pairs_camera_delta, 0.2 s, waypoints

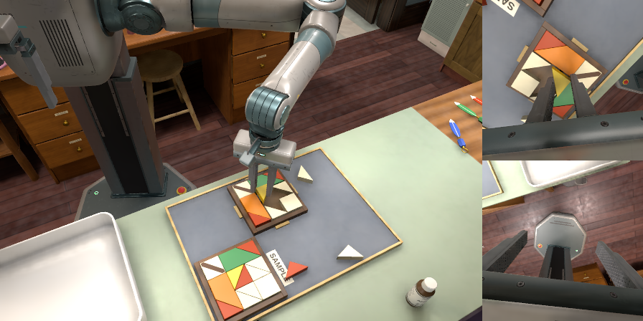R -444 -117 702, 0 65 76, -100 2 -3, 128. L 51 68 882, 0 65 76, -95 -25 21, 29. Base. Camera 776, 0 -65 -76

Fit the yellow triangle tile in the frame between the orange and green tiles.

R: position x=+0 y=-1 z=+0 rotation rx=-0.1 ry=+0.0 rz=+0.0 | L: position x=+0 y=+4 z=+5 rotation rx=-0.1 ry=-0.5 rz=-0.5 grip=-7 | base forward=+0 left=+0 turn_left=+0.0
